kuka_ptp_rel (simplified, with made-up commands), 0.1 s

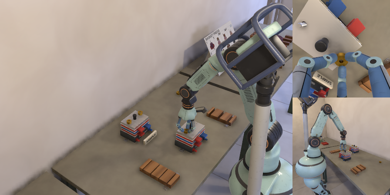R joints 1 16 124 0 34 -106, 386 -8 128, 0 0 -100, -26 97 0, 21, tips 0 -17 145, 17 7 146, -16 12 146. Torso joints 308. Base. Camera -297 1160 1269, 52 -64 -57, -78 -62 -2

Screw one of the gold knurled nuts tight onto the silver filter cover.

PTP_REL {A1 -0.05, A2 0.03, A3 -0.07, A4 -0.12, A5 0.08, A6 12.99}
GRIP(1.9)
SET_thumb({thumb_x 0.0, thumb_y -4.8, thumb_z 2.4})
SET_index({index_x 3.3, index_y 2.5, index_z 3.1})
SET_middle({middle_x -4.0, middle_y 2.9, middle_z 3.4})
